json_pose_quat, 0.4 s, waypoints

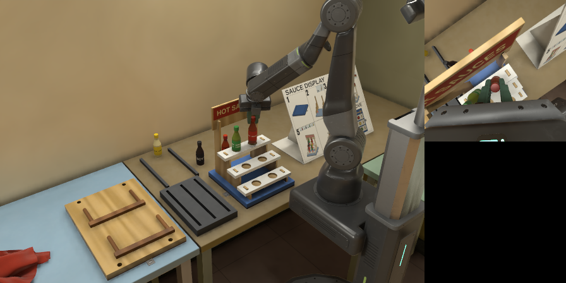R 430 81 1064, 29 -17 -94, -50 -86 0, 17. Base. Camera -660 986 1844, 71 -47 -53, -56 -83 -3
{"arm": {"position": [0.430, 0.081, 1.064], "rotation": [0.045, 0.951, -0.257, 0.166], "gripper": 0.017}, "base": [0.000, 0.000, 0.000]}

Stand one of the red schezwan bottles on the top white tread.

{"arm": {"position": [0.429, 0.081, 1.055], "gripper": 0.000}}
